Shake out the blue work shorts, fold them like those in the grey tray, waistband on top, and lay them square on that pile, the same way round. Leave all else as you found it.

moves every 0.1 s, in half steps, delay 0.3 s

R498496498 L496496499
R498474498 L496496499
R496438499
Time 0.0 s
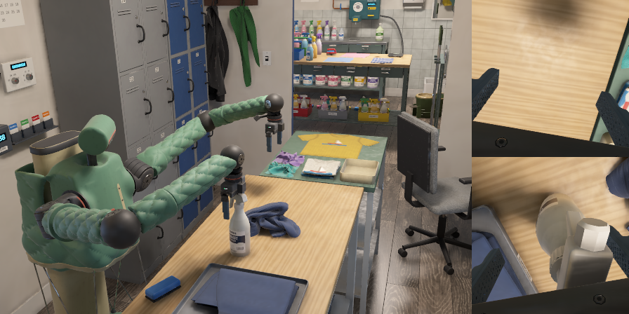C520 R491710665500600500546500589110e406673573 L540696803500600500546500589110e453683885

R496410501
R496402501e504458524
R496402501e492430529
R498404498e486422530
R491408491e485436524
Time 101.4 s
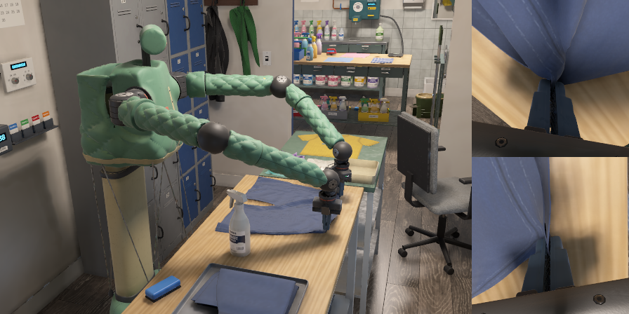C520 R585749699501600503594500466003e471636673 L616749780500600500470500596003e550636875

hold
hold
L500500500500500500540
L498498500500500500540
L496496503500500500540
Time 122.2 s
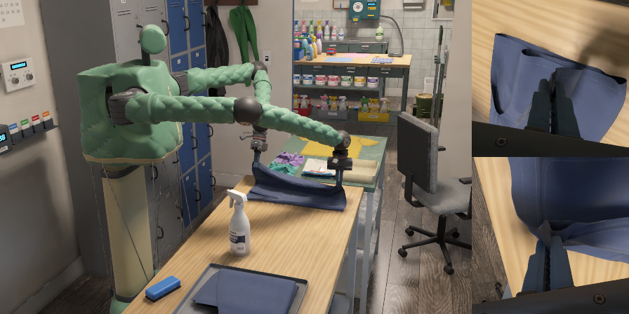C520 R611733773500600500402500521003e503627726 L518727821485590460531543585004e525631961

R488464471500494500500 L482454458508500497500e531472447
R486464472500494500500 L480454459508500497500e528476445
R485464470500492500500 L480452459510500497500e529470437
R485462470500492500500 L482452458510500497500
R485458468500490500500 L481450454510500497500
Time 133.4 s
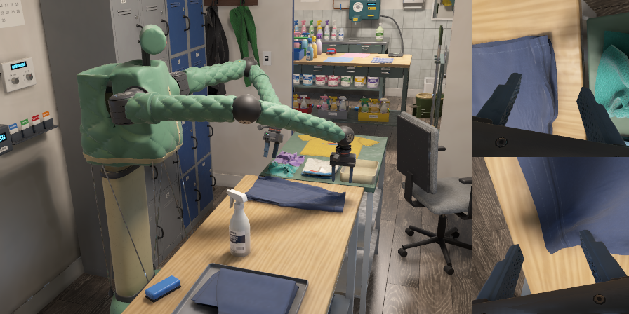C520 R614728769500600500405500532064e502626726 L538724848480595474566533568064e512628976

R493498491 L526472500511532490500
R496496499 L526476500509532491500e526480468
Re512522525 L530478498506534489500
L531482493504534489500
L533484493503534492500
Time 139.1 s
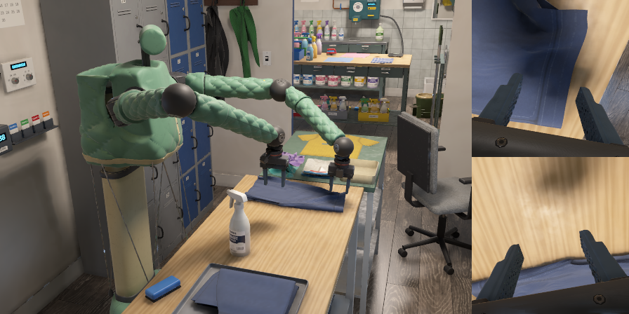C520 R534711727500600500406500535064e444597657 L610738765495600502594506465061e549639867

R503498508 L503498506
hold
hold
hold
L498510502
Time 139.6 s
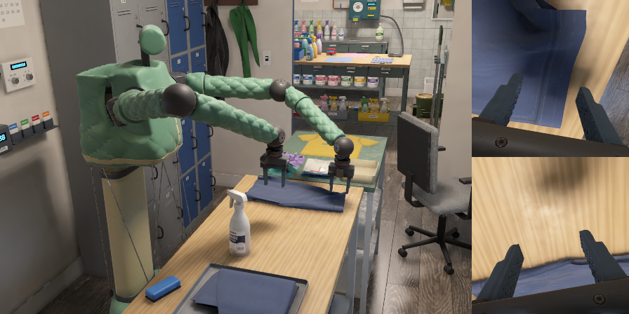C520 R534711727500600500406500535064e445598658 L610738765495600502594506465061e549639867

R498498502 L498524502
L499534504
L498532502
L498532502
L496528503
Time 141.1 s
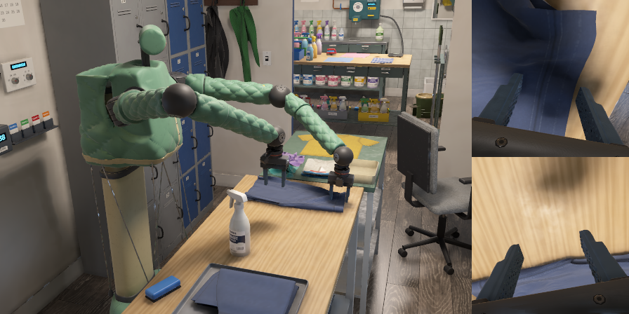C520 R534711728500600500406500535064e445598658 L610750765495600502594506465061e549646865

L499506504
L499506504
L499506504
L498506502
L498506502
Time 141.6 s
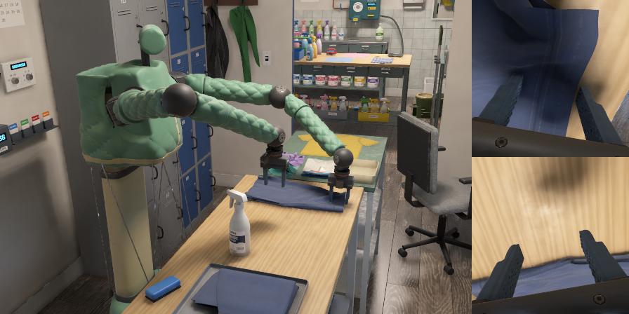C520 R534711728500600500406500535064e445598658 L611752765495600502594505465061e548647864

L498506502
L496496503
hold
L499498504
hold
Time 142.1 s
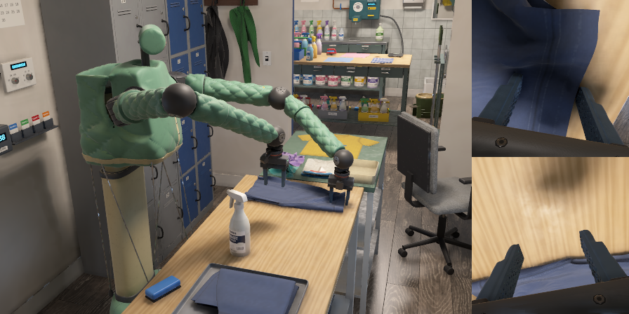C520 R534711728500600500406500535064e445598658 L611753765495600502594506465061e548648863

hold
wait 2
L498500502
L498502502
L498502502
hold
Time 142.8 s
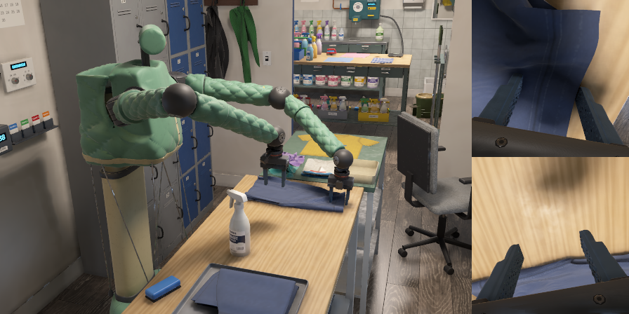C520 R534711728500600500406500535064e445598658 L610753765495600502594506465061e548648864

L499504504
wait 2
L496504503500500498480
L491504505
L485502508
L489504508
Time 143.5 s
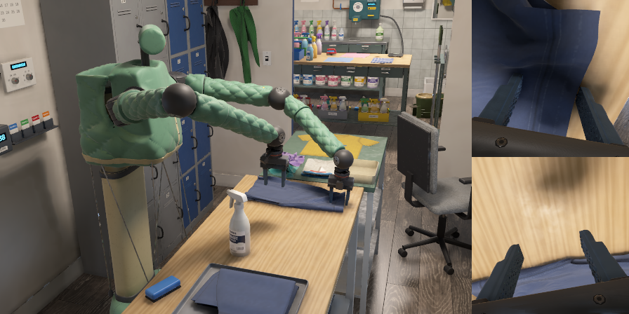C520 R534711728500600500406500535064e445598658 L610753765494600502594506465061e548649863

hold
hold
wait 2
L493504505500500500490
L485504508500500500490
L483504509500500500490
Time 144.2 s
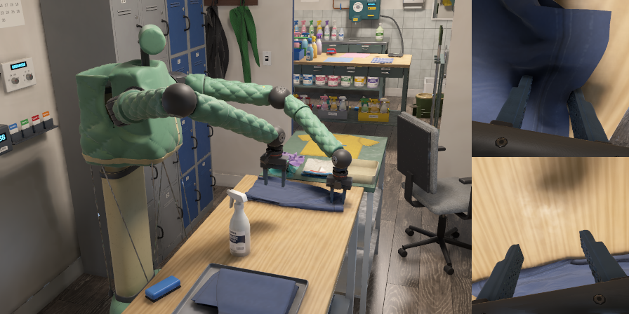C520 R534711728500600500406500535064e445598658 L609753766495600502594505465041e548648865

L489504506500500500490
hold
L496504503500500498497
hold
hold
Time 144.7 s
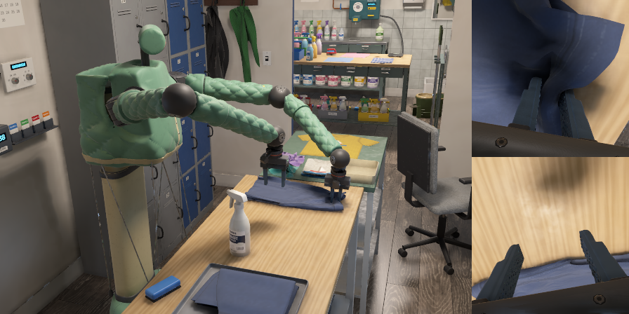C520 R534711728500600500406500535064e445598658 L607753767494600502594506466022e549648867

hold
L494504503500500500490
L489504506500500500490
L485504508498500500493
L489504508498500500493
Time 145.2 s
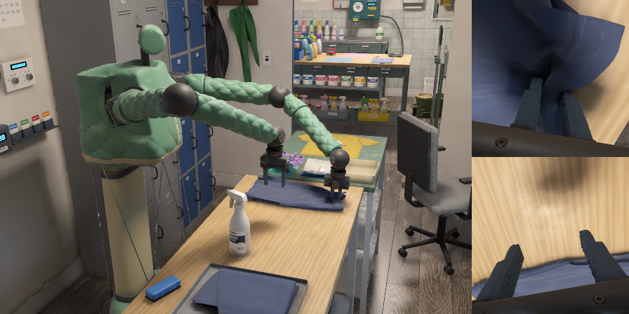C520 R534711728500600500406500535064e445598658 L607753767495600502594505466015e549647867

L493504505500500500493
hold
hold
L496502503
hold
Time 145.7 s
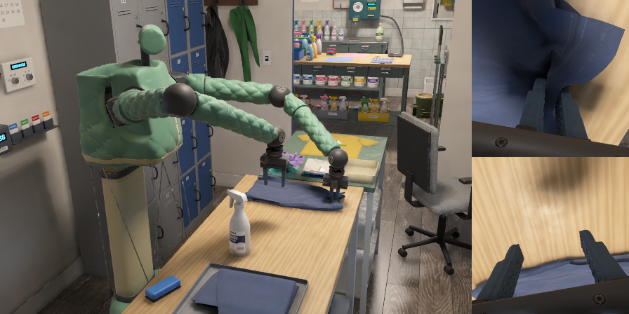C520 R534711728500600500406500535064e445598658 L605753768495600502594505466013e549647869

hold
L488476504500502500500
L481458505
L479446507498502498500
L475444510e503480508
L471446512e501476510
L470448513
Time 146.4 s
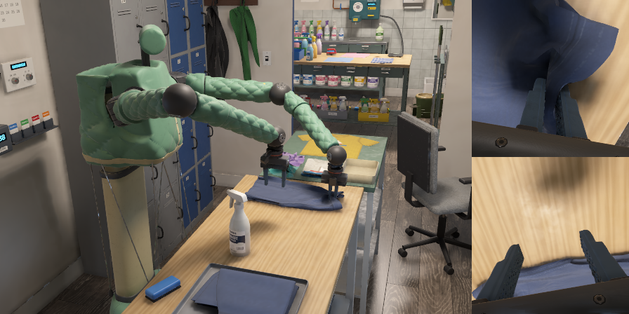C520 R534711728500600500406500535064e445598658 L603748768495600502593505465013e549645871

L468454515
L464452515500500498500
L460454518
L457454521498500498500e499478522
L454458519498500498500e499478520
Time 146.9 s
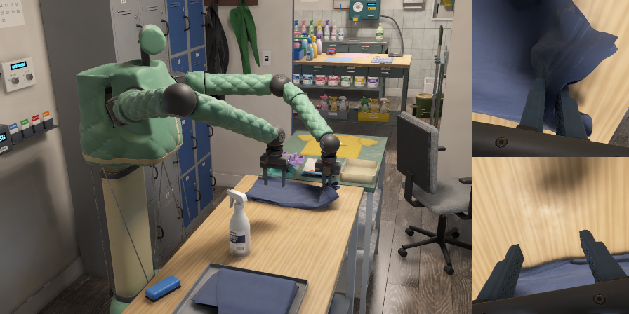C520 R534711728500600500406500535064e445598658 L596735770496600501593504464013e550635879

L454462519499500496500
L454466519499500496500
L454466519497500496500
L452470519497500496500
L453470521497500494500e498486516
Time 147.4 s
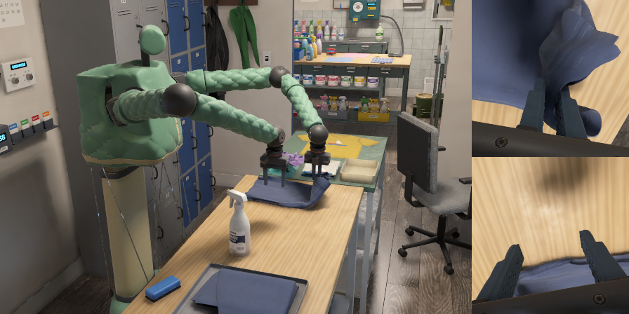C520 R534711728500600500406500535064e445598658 L585725775499600501593501464013e550627888

L451472521497500494500e497480519
L447470522497500492500
L445476522497500492500
L447476522497500492500
L445482522497500492500
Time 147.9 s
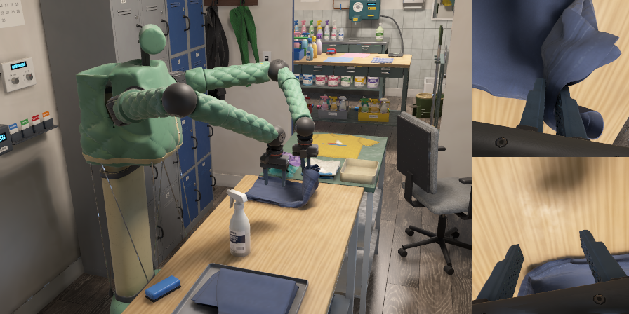C520 R534711728500600500406500535064e445597658 L573718779504600498593495465013e549620897

L447488522497500492500e496490517
L449492522497500490500
L449498522497500490500
L447506522497500490500
L446512520497500490500
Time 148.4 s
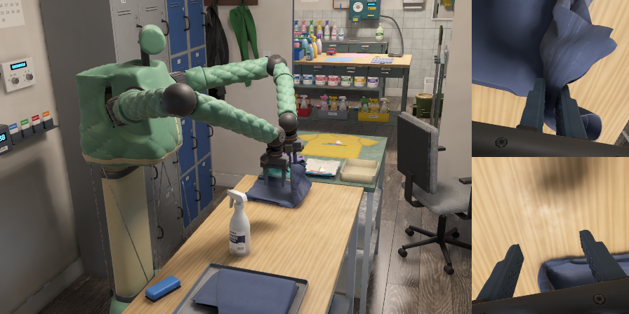C520 R534711728500600500406500535064e445598658 L559714785512599495593487465013e547615906

L446518520496500488500
L449520522496500488500e502514500
L449522522496500488500e502516502
L447524522494500489500e502520498
L448528520494500489500
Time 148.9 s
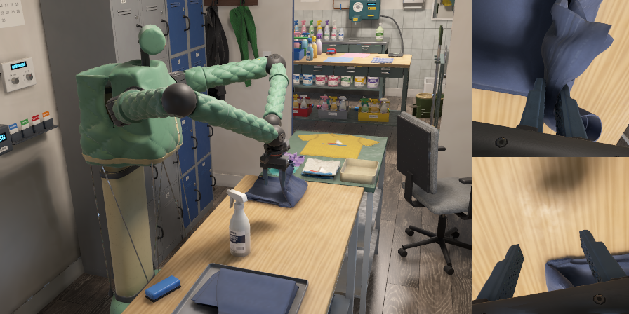C520 R534711728500600500406500535064e445598658 L546717790522597492591477466013e546615910

L450524519496500488500
L450526519497500490500
L450526519497500490500
L454526519497500490500
L454528519497500490500
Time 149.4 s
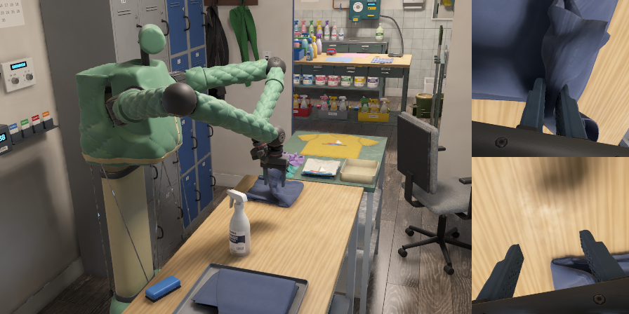C520 R534711728500600500406500535064e445598658 L533724794532594488588466467013e546619911

L452532519497500490500e504536489
L454532519497500490500e504536487
Re513510506 L454532517497500490500e504538487
Re513508506 L454530519497500492500e502542488
Re513508506 L454530519497500492500e502544488
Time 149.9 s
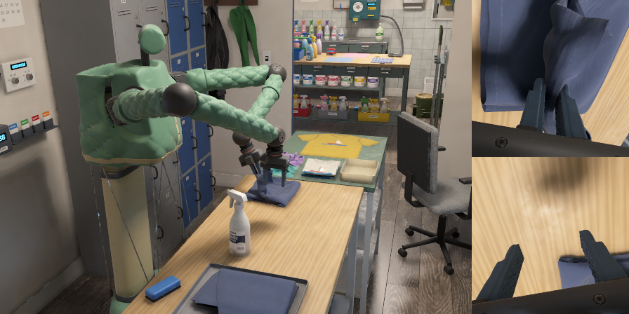C520 R534711728500600500406500535064e445598658 L522733799540591485585458468013e547628910

L452528519497500490500e502544486
L452528519497500490500e502544486
L454526517497500492500e500544484
L470518513497500494500
hold
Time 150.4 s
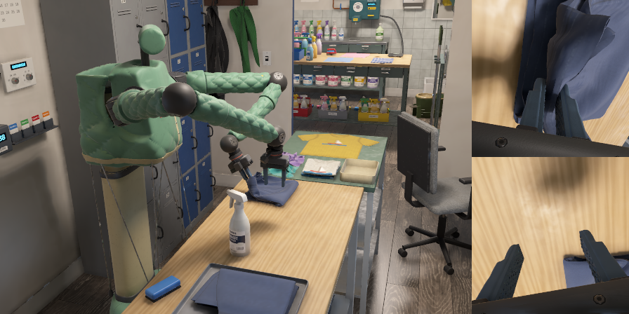C520 R534711728500600500406500535064e445597658 L510741803547587482581450470013e548638907

hold
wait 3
L496498501
hold
L496498501
hold
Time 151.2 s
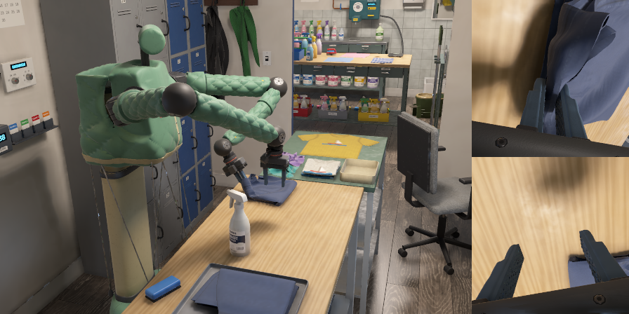C520 R534711728500600500406500535064e446597658 L506744805549585481579447470012e548644905

hold
L496498503496500486500
L496498503490500475500
L494498503487500468500e494554489
L496496503487500468500e491566505
L494498503490500471500e488566504
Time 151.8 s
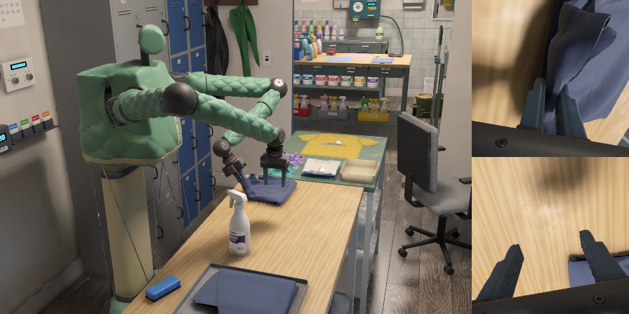C520 R534711728500600500406500535064e446597658 L505744805554581479576442471012e548646904

L494498503490500475500e489556508
hold
L498498502497500494500
hold
hold
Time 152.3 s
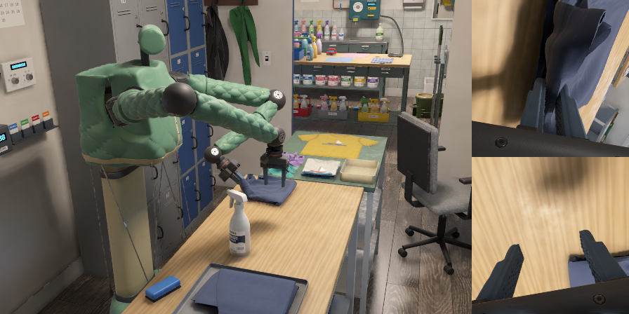C520 R534711728500600500406500535064e445597658 L504744805572564473560423478012e546661903

hold
L498494502500500500540
L500492502500500500540
L500490500500500500540
L496490503
L487490506503500508500
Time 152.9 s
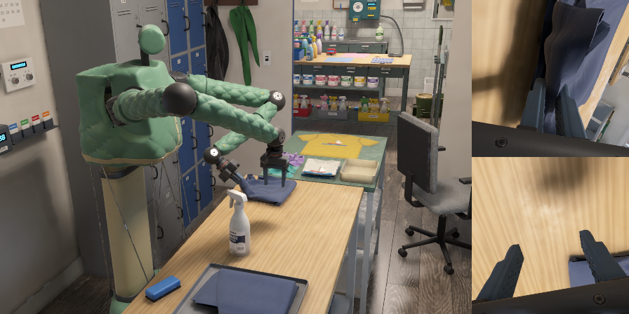C520 R534711728500600500406500535064e446597658 L505744805573563472559422478015e545662903

L477490509506500515500
L470490513509500521500
L466492515510500525500
L464492515510500529500
L466488513511500531500
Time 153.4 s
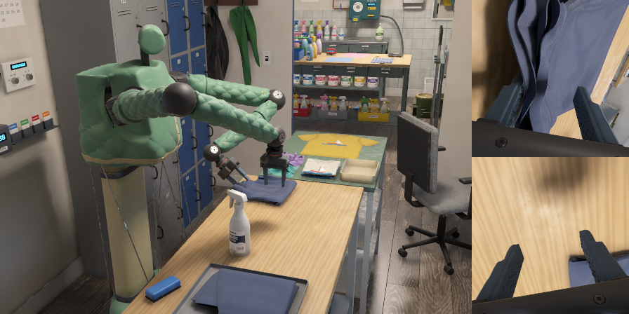C520 R534711728500600500406500535064e446597658 L503742806569567474563426476055e545661904

L471478512513500530500e504462526
L479464509513500530500e506446525
L492448503513500532500e504430530
L504436499513500532500
L526432500513500530500
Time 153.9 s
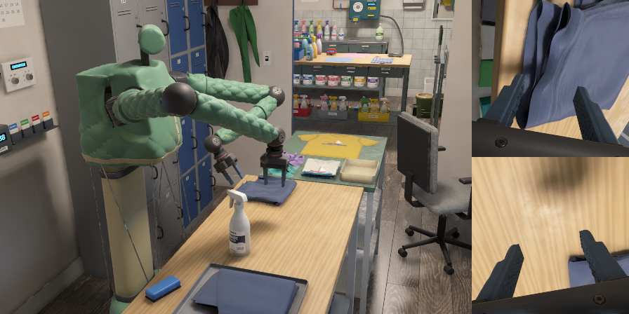C520 R534711728500600500406500535064e446598658 L495739809550584481579446470055e545656909

L537440505510500527500
L531460505505500518500
L513484504501500508500
hold
hold
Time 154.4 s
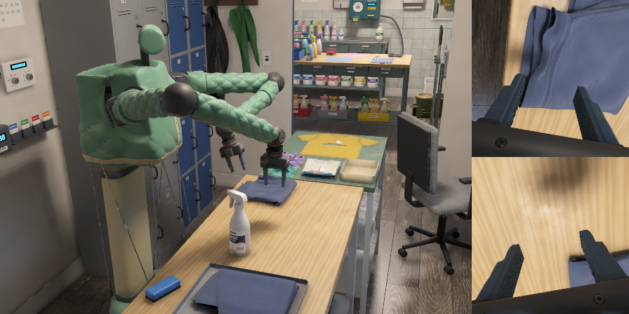C520 R534711728500600500406500535064e446597658 L498725809526596491590472466055e545639918

R501504518 L523496505503500506509
R504510538500500502500 L548494511506500511500
R505514550e537514519 L565492515506500513500e485474547
R508512551500500502500e547518527 L565492517504500516500e486478541
R507512549e547518529 L565490515504500516500
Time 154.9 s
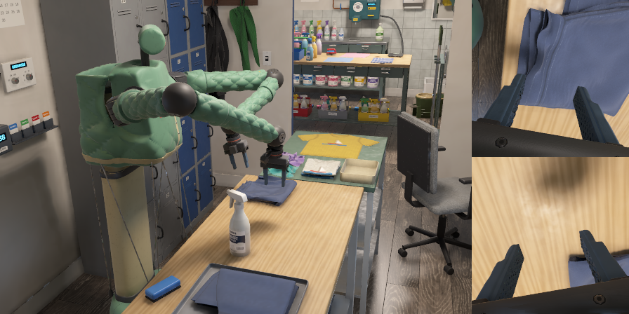C520 R534712729500600500406500535064e446598659 L501723810521597492591477465055e544636922

R507512547500500502500e549516533 L561490515506500515500
R505514546 L561492513506500513500
R507514546502500502500 L562490511506500513500
R506514544 L562492511506500513500
R504514544 L562492511506500513500
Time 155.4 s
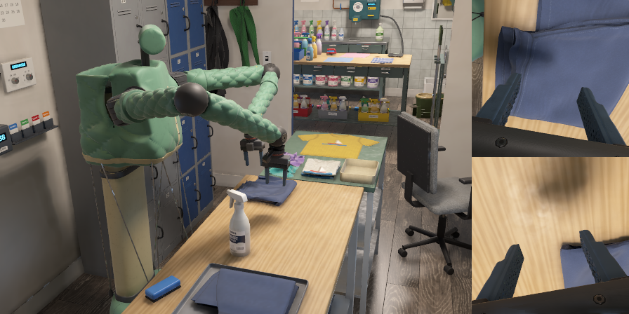C520 R536716741498600500406498535064e456600665 L518721814507600497593492465064e540631933

R505514546500500502500 L562500509503500510500
R505512546 L561508505503500506500e504504489
R507512546 L563514503e506506487
R504514544502500502500 L564514499e508510483
R504520540 L563516499e508516483
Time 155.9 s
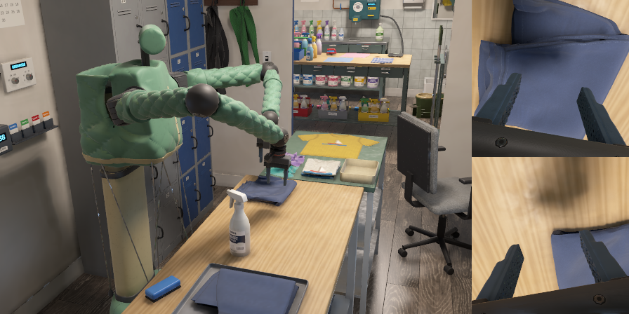C520 R539720753496600501407496535064e465602672 L535720817496600501593504464064e538630937

R505522536 L563516499e508512485
R505528534 L563516499e509510478
R503534532 L557522500
R504536528 L534538499
R506530525e533528532 L512548498
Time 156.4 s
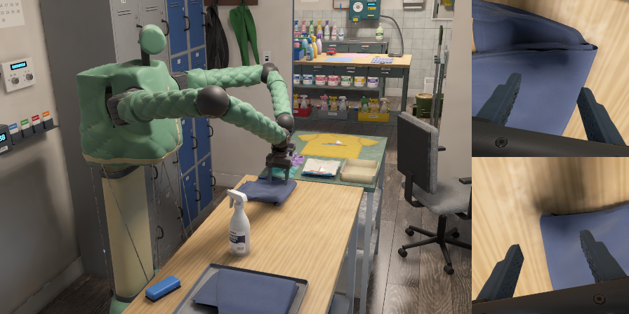C520 R541725764495600502407495535064e473606679 L552725817494600502593506465064e539631936

R503522518 L498538498
hold
L496498499
L496496499
R496496499
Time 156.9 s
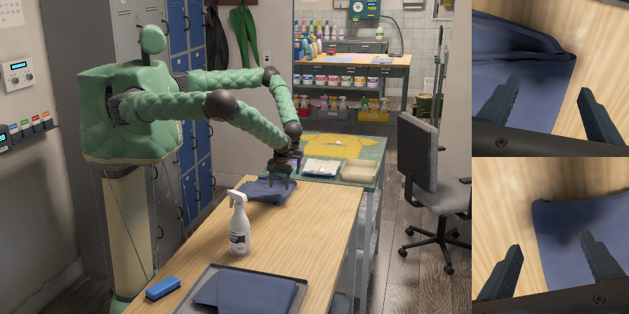C520 R543734771495600502407494535064e479610685 L560735817494600502593506465064e540635933

hold
R496498499
R495496497 L497496496
hold
R495496497
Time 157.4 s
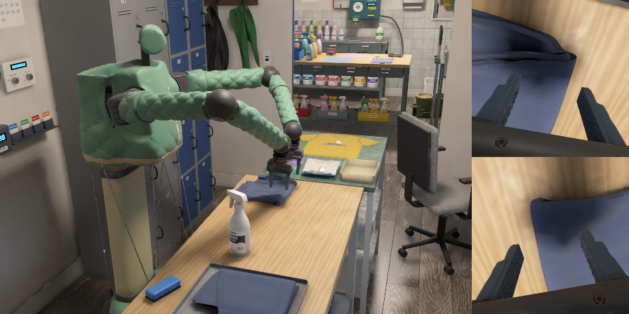C520 R542734771495600502407495535064e479610685 L560735817495600502593505465064e540635933

hold
hold
R498512500500500500492 L498512498500500500492
R498528500 L500528498
R496538499 L499538496
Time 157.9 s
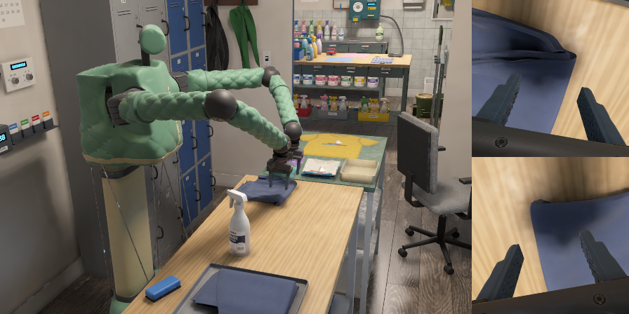C520 R542734771495600502407495535064e479610685 L560734817495600502593505465064e540635932

R498536498 L499536496
R498538498 L497536496
R496534499 L498532498
R496520499 L498520498
hold
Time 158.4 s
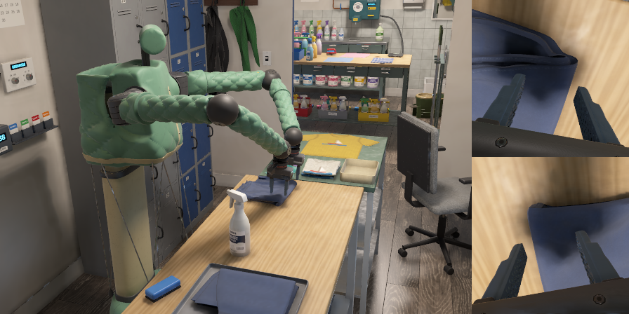C520 R542742771495600502407494535056e480615686 L561742816495600502593506465056e541639931

hold
hold
hold
hold
R498502498 L498502498e506500485
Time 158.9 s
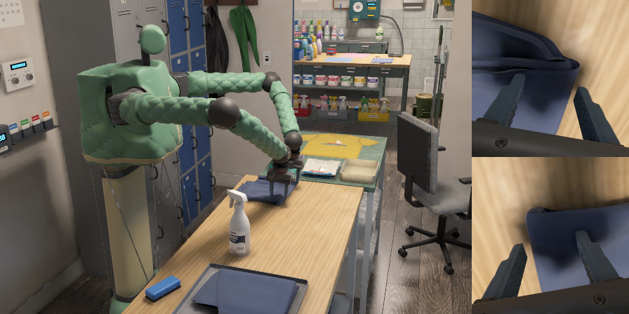C520 R542746771495600502407495535056e481618686 L561746816495600502593506465056e541642930

R498506498 L498506498e506506483
R496508499 L498508498
R498508500 L498506498
R498510500 L496508501
R498508500 L496508501
R498506498 L496508499
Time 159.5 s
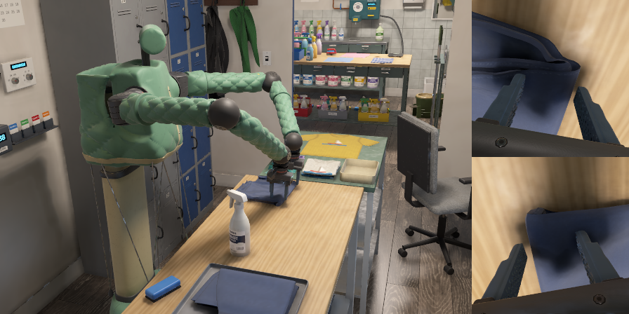C520 R542747771495600502407494535056e482619687 L561748816495600502593506465056e541642929

R498508498 L498508498
R496508499 L498506498
R496508501 L498508498
R496508501 L498508498
R498510500 L498508500
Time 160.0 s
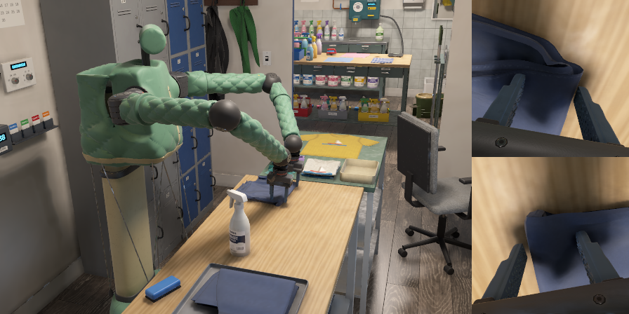C520 R542750771495600502407495535056e482621687 L561751816495600502593506465056e541643929

R498496498 L498496498
hold
hold
hold
hold
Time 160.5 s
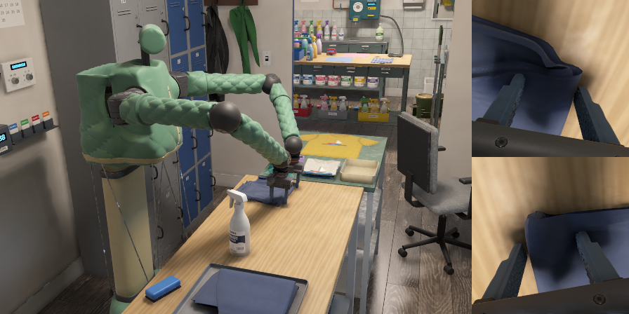C520 R542752771495600502407494535056e483622687 L561752816494600502593506465056e542644928

L496498501
hold
R498500500
L498500500
R496502501 L498502500
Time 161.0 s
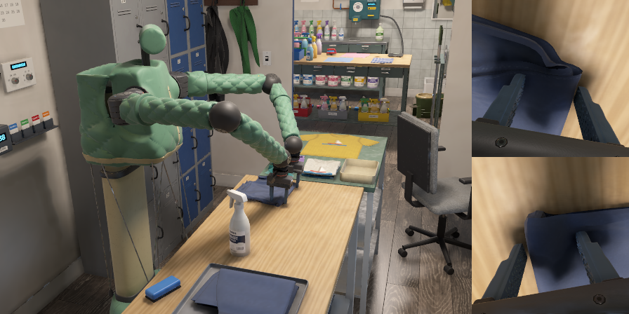C520 R542751771495600502407494535056e482622687 L561752816495600502593506465056e542644928

hold
R496502499
L498502498
hold
R498500500
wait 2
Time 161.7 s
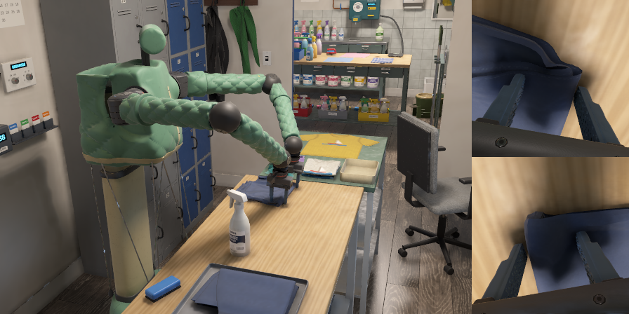C520 R542752771495600502407494535056e483622687 L561752816494600502593506465056e542644928

hold
R494500501500500498486 L494502501500500498490
R490500501 L490502503500500498490
R490500501 L490502503500500498490
R494500499500500500497 L494502501500500498494
R498502498
hold
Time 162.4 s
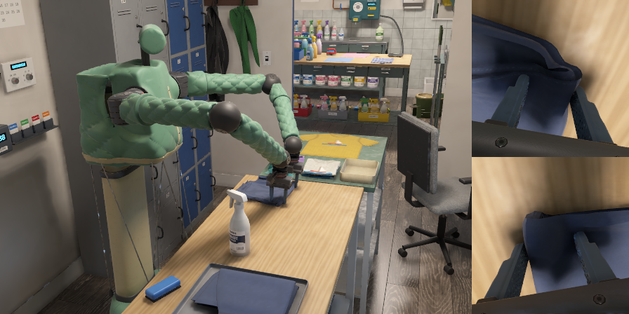C520 R541752771495600502407495535043e483622687 L560752816494600502593506464046e541644929

hold
R498500498
hold
hold
hold
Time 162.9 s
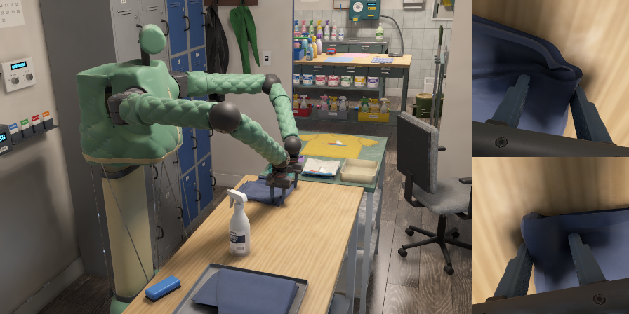C520 R541752771494600502407494535041e483622687 L560752816495600502593505464046e541644929

hold
R498500498500500498490 L496502501500500500490
R494502501500500498490 L494502501500500500490
R490502501500500498490 L490502503500500498494
hold
R494502499500500500500
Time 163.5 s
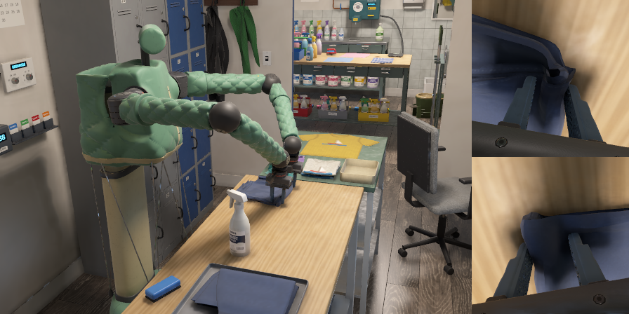C520 R540752771495600502407494535040e482622687 L559752816494600502593506464032e541644929

L496504501
R498498498500500500493 L498496498
hold
hold
L496500501
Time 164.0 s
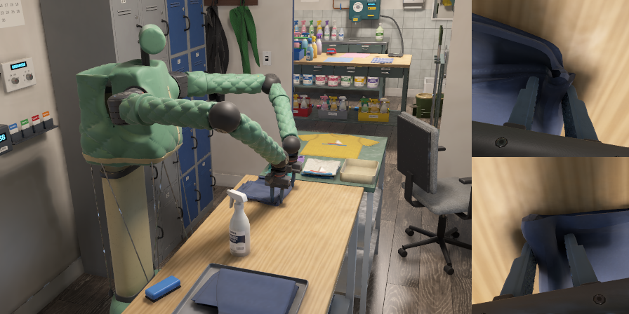C520 R540752772495600502407495535032e482622687 L559752817495600501593505464027e541644930

hold
hold
R496500499500500500490 L496500501500500500490
R492502501500500500490 L492500501500500500490
R488502502500500500490 L490502503500500500490
R490504501500500498490 L490502503
